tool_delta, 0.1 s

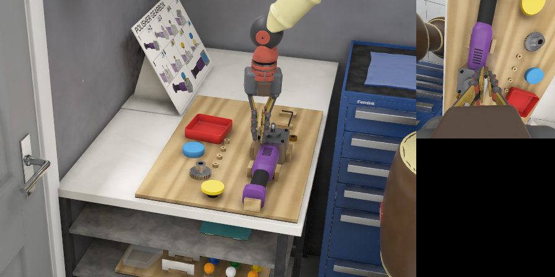R 154 847 1599, 0 100 0, -100 0 -2, 7. Base. Camera 943, 1 48 88, 100 -2 0

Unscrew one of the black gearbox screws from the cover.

R499496501500500443493 B500500500
